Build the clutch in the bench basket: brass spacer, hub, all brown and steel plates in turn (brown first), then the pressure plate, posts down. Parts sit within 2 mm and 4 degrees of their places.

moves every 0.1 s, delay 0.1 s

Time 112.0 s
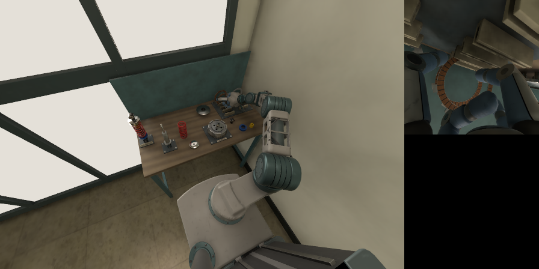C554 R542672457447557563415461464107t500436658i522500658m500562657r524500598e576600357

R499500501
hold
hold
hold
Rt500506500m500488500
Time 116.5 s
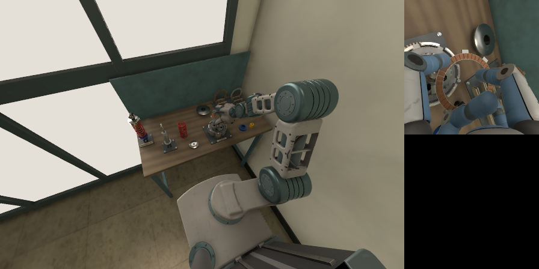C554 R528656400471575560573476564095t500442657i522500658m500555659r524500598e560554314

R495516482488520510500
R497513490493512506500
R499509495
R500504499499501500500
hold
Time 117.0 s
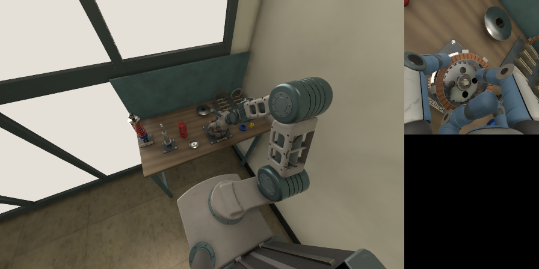C554 R526664391476581554592500540095t500442657i522500658m500555659r524500598e556554315

hold
hold
hold
hold
R500502500
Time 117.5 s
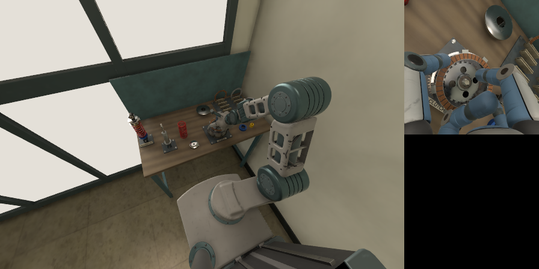C554 R526664391477581554592500540095t500442657i522500658m500555659r524500598e556554315

R500504500
R499507500500501500500
R499509501
R499509501
R500508500501500499500
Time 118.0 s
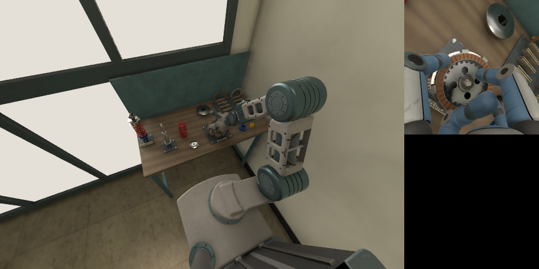C554 R526666391477581554592500539095t500442657i522500658m500555659r524500598e555555317

R500505500
R500503500500500500500
hold
hold
Rt500500501
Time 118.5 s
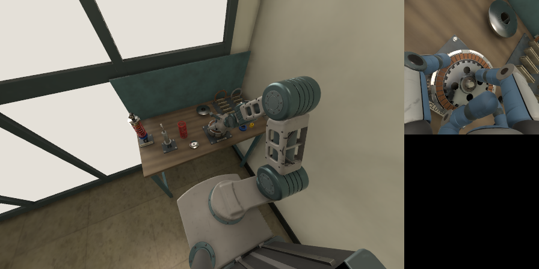C554 R526669392478581554592499539095t500442657i522500658m500555659r524500598e554556319

hold
Rt500501501
Rt500495500m500510500
Rt500494499m500517500
Rm500518500
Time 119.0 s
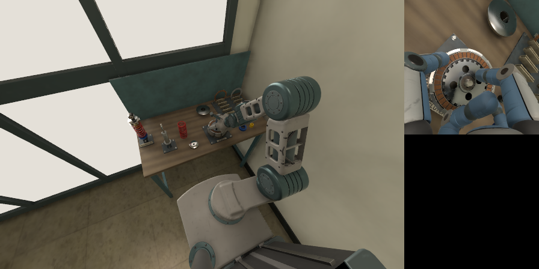C554 R526669392478581554592499539095t500439658i522500658m500553658r524500598e554556319

Rt500499499m500510499
Rt500503500m500498499
Rm500493499
Rm500493500
Rt500502500m500495500
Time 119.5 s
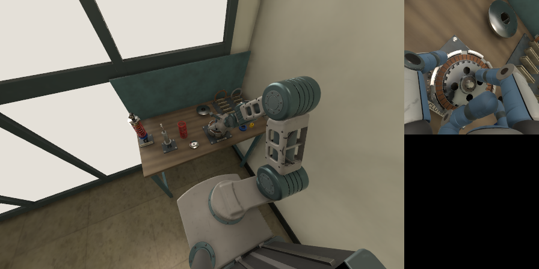C554 R526669392478581554592500539110t500436657i522500658m500565658r524500598e554556319

hold
hold
hold
hold
hold
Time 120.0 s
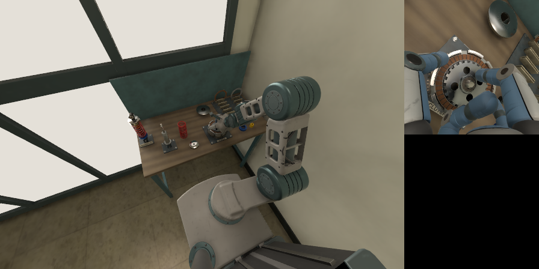C554 R526669392478581554592500539104t500438657i522500658m500560658r524500598e554556319

hold
R501500500
hold
hold
hold
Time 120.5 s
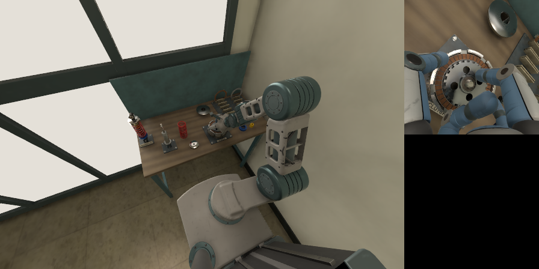C554 R526669392478581554592500539104t500438657i522500658m500560658r524500598e554556319

R500497500
R501493501501499499500
R503486505503494496500
R507480511506489493500
R513473520511482488500
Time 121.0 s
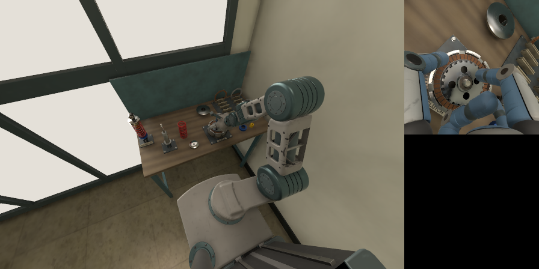C554 R527666392478580555591496542104t500438657i522500658m500560658r524500598e555555317

R517470526514476484500
R520470532517471479500
R523472535520469476500
R525480538520468472500
R525489539520467470500e513512517
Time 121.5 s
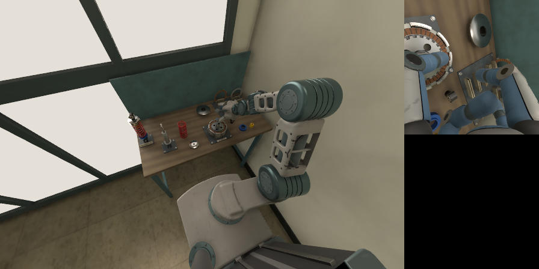C554 R534653405475573563563462568104t500438657i522500658m500560658r524500598e562554315

R525501542519466467500e514520524
R527510543519467464500
R527515543518467463500
R526517544518467462500
R527517543518468461500
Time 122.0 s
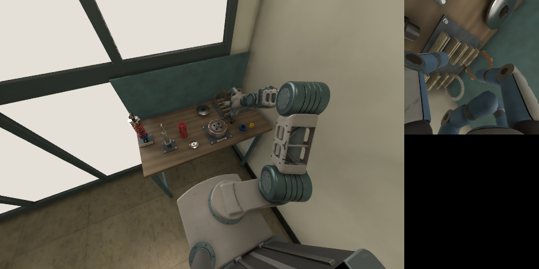C554 R548651427474565572484424563104t500438657i522500658m500560658r524500598e569564328

R527517543518468461500
R527518544516469460500
R526519544515469460500
R525519543514470460500
R524519542513472462500e509542528
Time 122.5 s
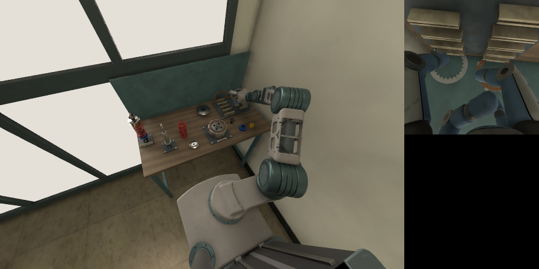C554 R564661453474561575409458503104t500438657i522500658m500560658r524500598e576581345

R518519538510476468500e506542527
R512520532508482475500
R504518526505489484500
R498516519503495492500
R495511513501498497500
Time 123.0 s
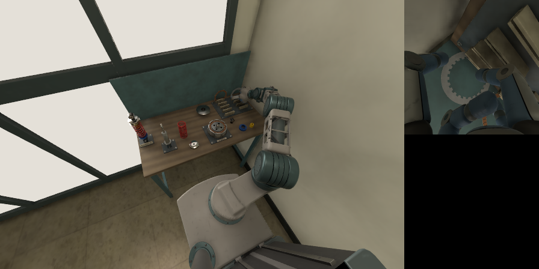C554 R573671471476561575408510462104t500438657i522500658m500560658r524500598e579601358

R496506509
R497502506
R498501503
hold
hold
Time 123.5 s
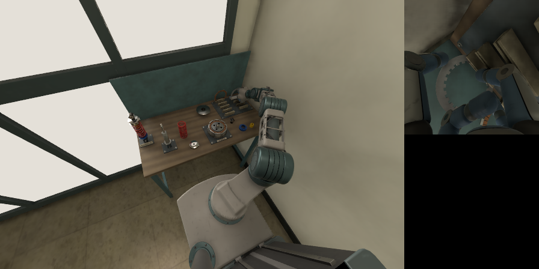C554 R571674475476561575409513461104t500438657i522500658m500560658r524500598e577605362

hold
Rt500512501m500489500
Rm500488500
Rt500511500m500488500
Rt500509499m500488499
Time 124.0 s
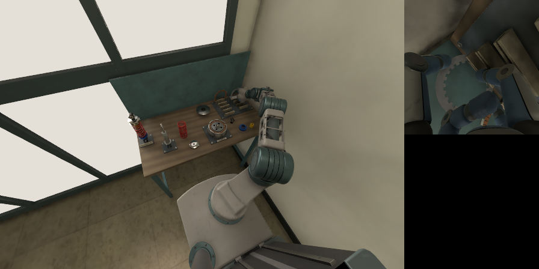C554 R571674476476561575409513461090t500446658i522500658m500554658r524500598e577605362

Rt500509498m500488498
Rt500509498m500487498
hold
Rt500510498
hold
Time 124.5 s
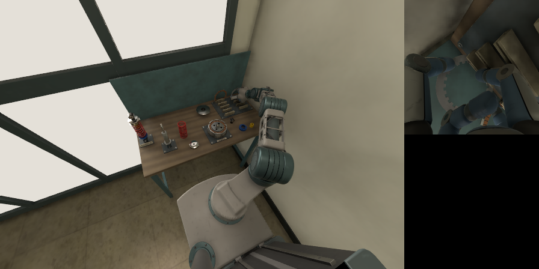C554 R571674476476561575409513461082t500450657i522500658m500550658r524500598e577605362

Rt500511498
hold
hold
R499498500
R499495500
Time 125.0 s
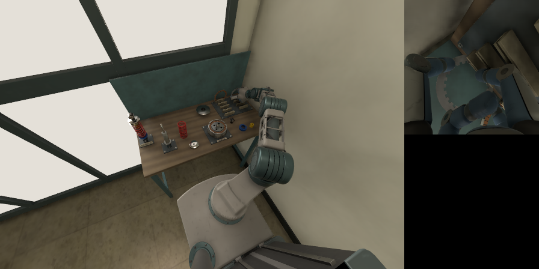C554 R571674476476561575409513461082t500450657i522500658m500551658r524500598e577605362

R500490501
R500485500
R500480498500502502500
R498477495499503504500
R494478487497507509500
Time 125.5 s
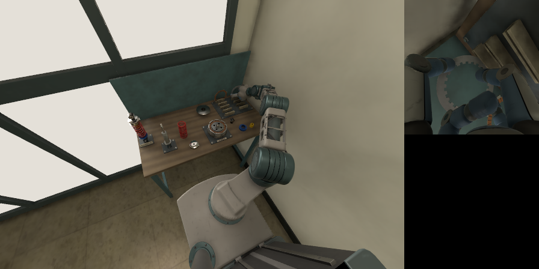C554 R571668475476561576408512462081t500451657i522500658m500551658r524500598e577601361

R490481479494513516500
R485485470492519525500
R481491464490523531500e496472474
R478495461488526534500
R477496459487527535500
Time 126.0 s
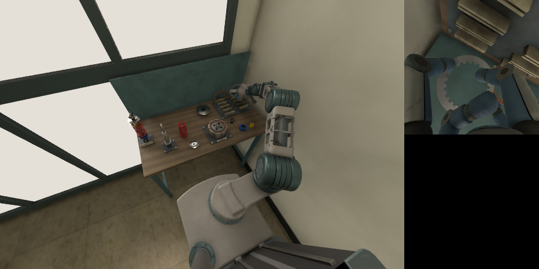C554 R565659463475561575404476488081t500451657i522500658m500551658r524500598e576586351

R476497459486527535500
R477497459485527535500
R477496460484528534500
R477496460483529533500
R476496460482529533500
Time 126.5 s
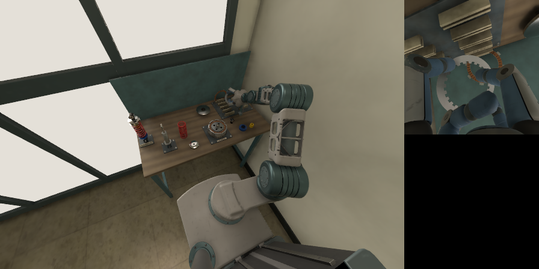C554 R553657441474564573444429543081t500451657i522500658m500551658r524500598e570572338

R476497460482529532500
R476497460482530531500e488481476
R477497461481531529500e488482476
R477498463478532525500e486484479
R478500465475532521500
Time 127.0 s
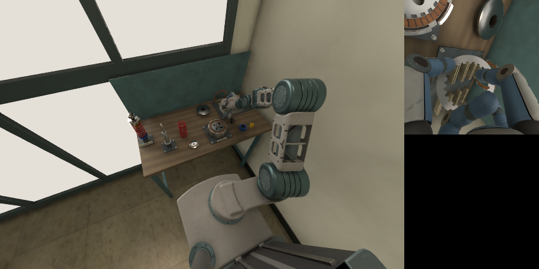C554 R541655422474570567513434574081t500451657i522500658m500551658r524500598e564560325

R478502466472532517500
R478503468470533512500
R479504471471533508500
R481506474473531505500
R485508479479525502500
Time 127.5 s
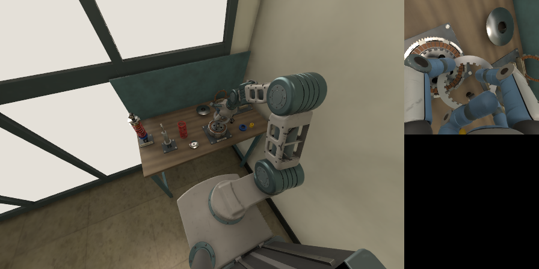C554 R530657401484591539576487563081t500452657i522500658m500551658r524500598e556554321

R489510485485519500500
R494509492491511500500
R497507497496504500500
R499504499
hold
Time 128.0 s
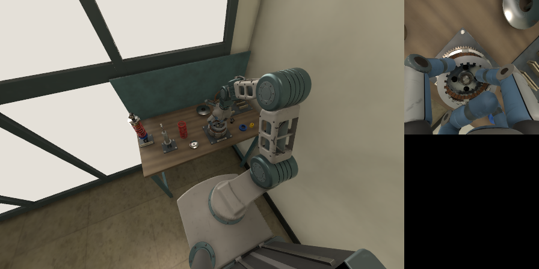C554 R525661393491598520592501539081t500452657i522500658m500551658r524500598e551555326

hold
hold
R500502500
R500506500
R500510500501500499500
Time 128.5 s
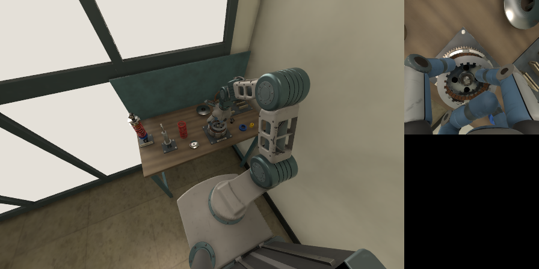C554 R525662393491598520592501540081t500452657i522500658m500551658r524500598e551555326

R499512499502500499500
R498510499
R500508500
R501506500
R500504500
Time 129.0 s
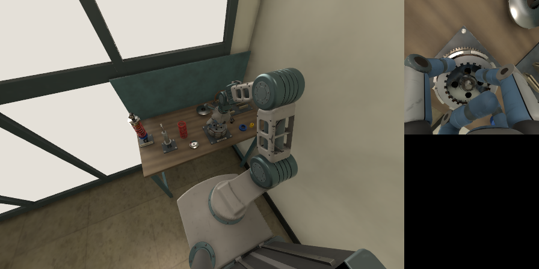C554 R524667393492597522592499540081t500452657i522500658m500551658r524500598e549556329

hold
R499500500
R500500500
R501501500
hold
